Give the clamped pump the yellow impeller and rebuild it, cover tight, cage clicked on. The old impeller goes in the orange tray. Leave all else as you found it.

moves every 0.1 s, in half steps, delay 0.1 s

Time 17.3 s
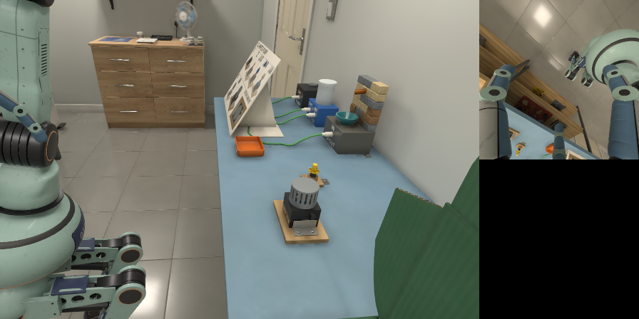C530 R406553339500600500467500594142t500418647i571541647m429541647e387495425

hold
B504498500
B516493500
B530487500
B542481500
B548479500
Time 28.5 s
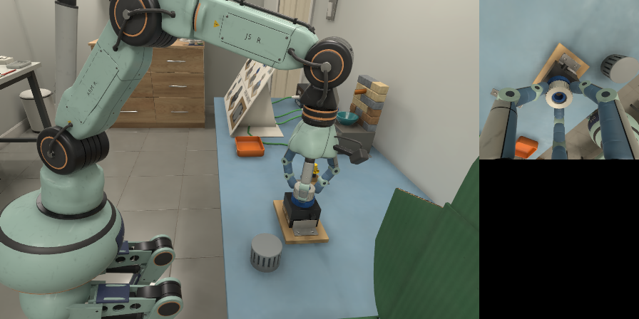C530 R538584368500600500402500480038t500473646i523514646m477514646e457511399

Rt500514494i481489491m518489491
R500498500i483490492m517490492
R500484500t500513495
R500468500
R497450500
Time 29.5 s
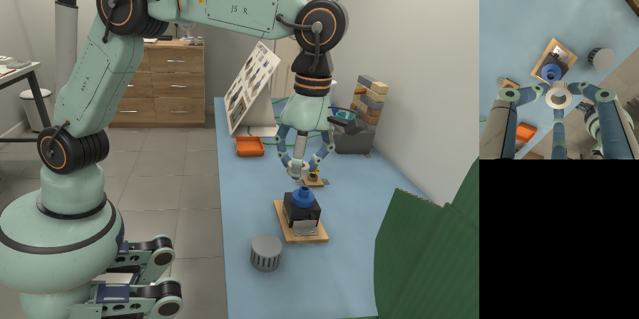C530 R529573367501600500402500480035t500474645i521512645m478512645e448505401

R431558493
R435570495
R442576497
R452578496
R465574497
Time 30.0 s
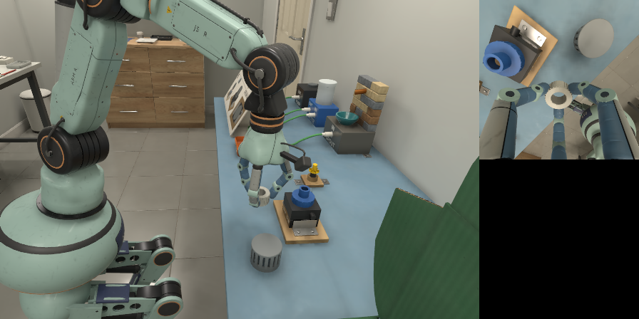C530 R512592365500600500402500480035t500474645i521512645m478512645e440500405

R476564498
R486546500
R494530500
R497516500500498500500
hold
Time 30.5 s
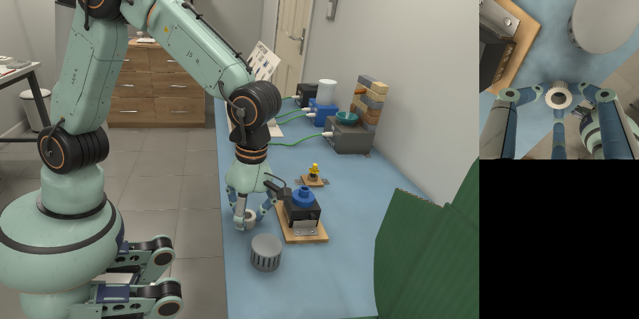C530 R509603365500600500402500479035t500474645i521512645m478512645e441501404

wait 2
Rt500507498i492495497m509496497
R500498500t500499500i499500500m501500500
Rt500498500i502501500m498501500
R500496500t500496500i503502500m497502500
R500480500500502500500t500491500i509505500m491505500
R503460500t500491500i509505500m491505500
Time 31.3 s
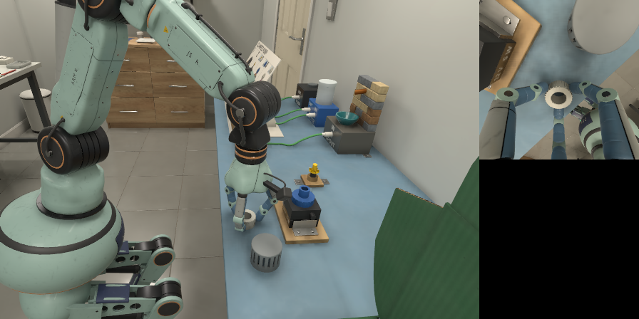C530 R508602365500600500402500479042t500470646i524514646m475514646e440500404

R510436502500502500500t500494501i507504501
R521416502500502500500
R544414503500502500500m499501501
R566424504500502500500
R586446507500504500500t500499500
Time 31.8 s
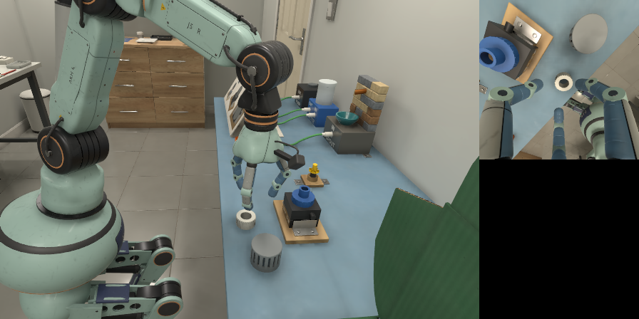C530 R516582366500600500402500481060t500463647i532519647m467519646e441501404

R593464509
R587490509500502500500
R572516507500502500500
R544542503500504500500
R514556500
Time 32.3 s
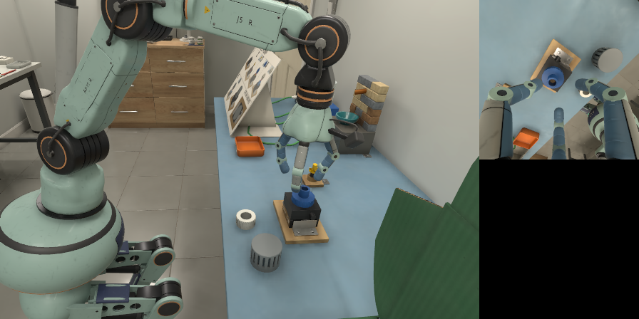C530 R537578368500600500401499484060t500462647i532519647m467519647e456510399

R503550500501502499500
R501536501
R500520500
hold
hold
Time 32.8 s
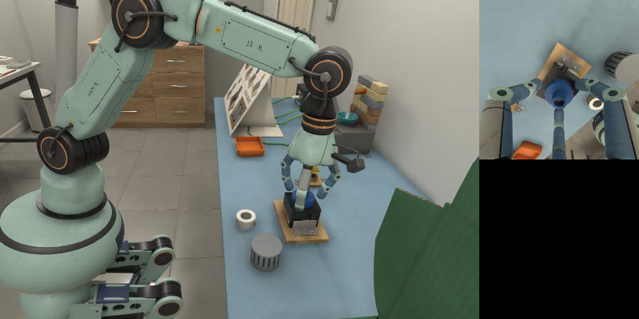C530 R538588368500600500401500485060t500462647i532519647m467519647e458511398

hold
Rt500506500i495497500m506497500
Rt500512500i489494500m511494500
Rt500512500m510494500
Rt500508497i489494496m511494496
Rt500518492i478487488m523487488
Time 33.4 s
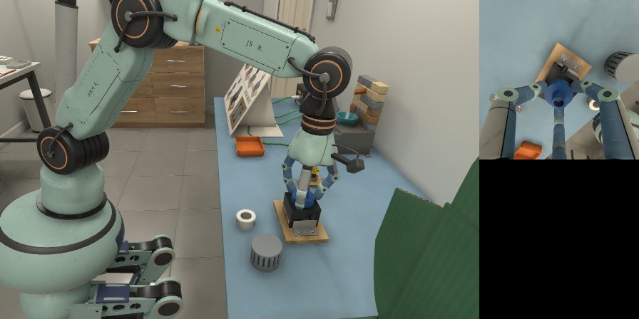C530 R538588368500600500401500485044t500470647i525515647m474515648e458511398

Rt500528485i466480477m534480477
R500500500500498500500t500530485i464480476m536479475
R500498500500488500500t500529485i464481476
R500498500500472500500m534478476
R500498500500452500500
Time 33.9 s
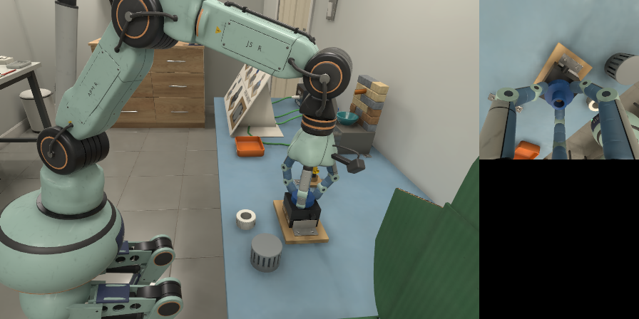C530 R538588368500600500402500478039t500472645i523514646m476514646e458511398

R499496501500432500500i466478476m536480476
R500496503500414500500i469476477m538484476
R500496503500398500500
R499496501500392500500i470474476m539486475
R499496501500392500500
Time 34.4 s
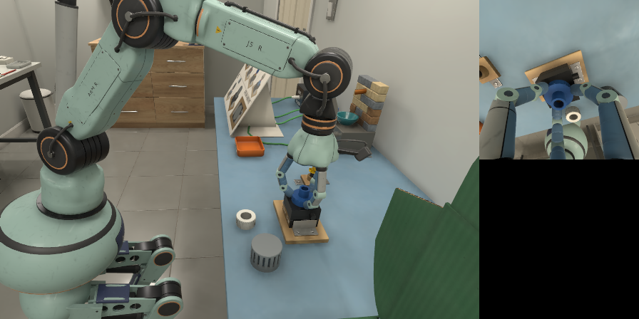C530 R538588368500600500445500416039t500472645i522516646m475512646e457511399

R499496501501392501500
R500496500501390501500
R500496500500392500500i466477475m535481476
R500496500500390500500
R500496500501392501500
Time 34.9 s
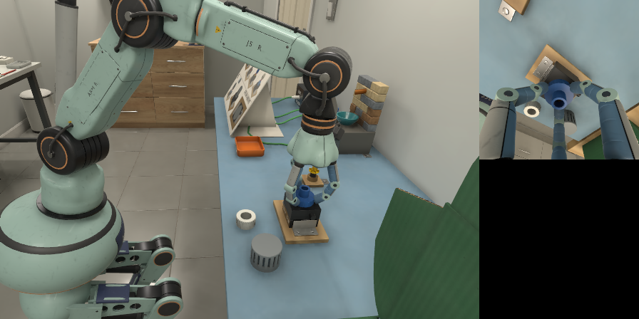C530 R538588368500600500543500410039t500472645i524514646m476513645e457511399

R500496500501392501500
R499496501500392500500
R499496501500392500500
R500496500500392500500
R500496500500392500500
